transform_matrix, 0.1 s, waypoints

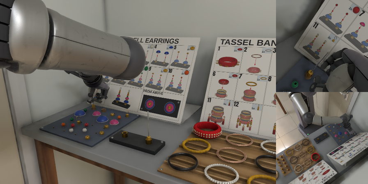R 612 75 840, 4 33 -94, 99 -13 0, 9, tips 15 24 91, 14 55 92, 6 36 62, -8 34 55. Base. Camera -114 -461 1143, 86 42 -29, 43 -90 -3
matrix: 0.126 0.991 0.039 0.612 0.936 -0.132 0.325 0.075 0.328 -0.005 -0.945 0.840; gripper: 0.009; thumb: 0.015 0.024 0.091; index: 0.014 0.055 0.092; middle: 0.006 0.036 0.062; ring: -0.008 0.034 0.055
base: 0.000 0.000 0.000

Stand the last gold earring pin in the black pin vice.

matrix: 0.128 0.991 0.046 0.616 0.935 -0.136 0.328 0.081 0.331 0.001 -0.944 0.837; index: 0.014 0.054 0.091; middle: 0.006 0.037 0.061
